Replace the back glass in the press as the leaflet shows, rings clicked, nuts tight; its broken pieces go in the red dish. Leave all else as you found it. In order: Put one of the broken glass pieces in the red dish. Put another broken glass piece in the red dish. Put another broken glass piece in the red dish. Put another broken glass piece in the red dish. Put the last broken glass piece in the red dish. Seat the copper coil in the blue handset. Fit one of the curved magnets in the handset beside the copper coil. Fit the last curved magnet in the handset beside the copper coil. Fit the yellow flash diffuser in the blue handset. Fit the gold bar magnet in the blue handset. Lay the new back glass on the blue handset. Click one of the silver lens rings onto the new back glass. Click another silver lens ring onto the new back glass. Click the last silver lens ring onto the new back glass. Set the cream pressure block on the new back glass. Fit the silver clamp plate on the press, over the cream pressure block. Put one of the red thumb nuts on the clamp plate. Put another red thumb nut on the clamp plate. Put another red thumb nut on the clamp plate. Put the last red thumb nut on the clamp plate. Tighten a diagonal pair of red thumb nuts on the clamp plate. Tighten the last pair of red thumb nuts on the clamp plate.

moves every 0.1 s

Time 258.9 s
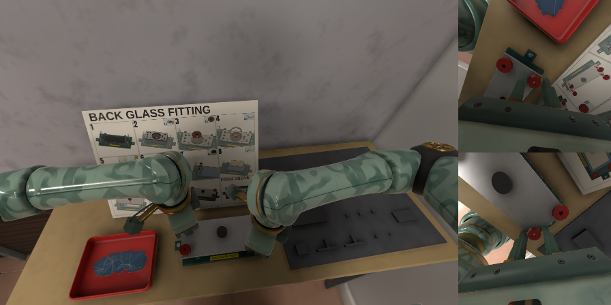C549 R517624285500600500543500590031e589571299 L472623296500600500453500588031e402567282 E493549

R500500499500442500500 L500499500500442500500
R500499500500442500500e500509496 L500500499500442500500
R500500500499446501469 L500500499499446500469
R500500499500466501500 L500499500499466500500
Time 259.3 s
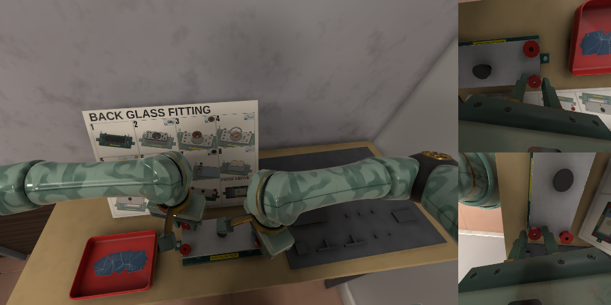C549 R517624285500600499449500586023e590574297 L473623296500600500401500510023e401564283 E493549

L500499500
R500500500500499500500
R500500500500504500500 L500499500500504500500
R500500500500525499500 L500499500500525500500
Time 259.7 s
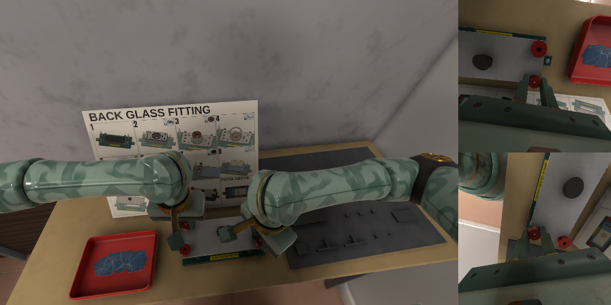C549 R517624285499600500442500582022e589574297 L473623296500600500400500502022e401564284 E493549

R500500500500547499500 L500499500501547500500e500508496
R500500500500557499500 L500499500501556499500
R500500500500559499500e500494504 L500499500501558499500
R500500500501558499500 L500499500500559499500
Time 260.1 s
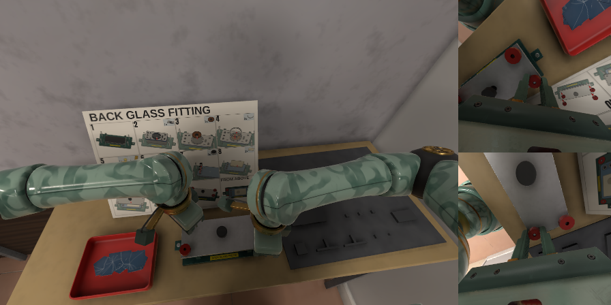C549 R517624285500600499520501598022e589571299 L472624296500600500432500573022e401568282 E493549

R500500500501557499500 L500499500500558499500e501509496
R500500500501558499500 L500499500501558499500
R500500500501558499500e499495503 L500499500501558499500
R500500500501558499500 L500499500501558499500
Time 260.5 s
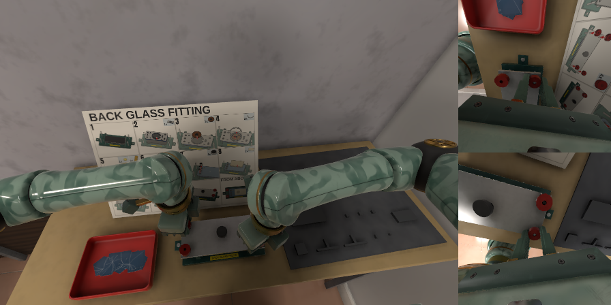C549 R517624285499600500589501546022e589569300 L472624296500600500516500599022e402571280 E493549

R500500500501557499500 L500499500501557499500e502510495
R500500500500558499500 L500499500501558499500
R500500500500558499500e498495503 L500499500501558499500
R500500500500558499500 L500499500501557499500
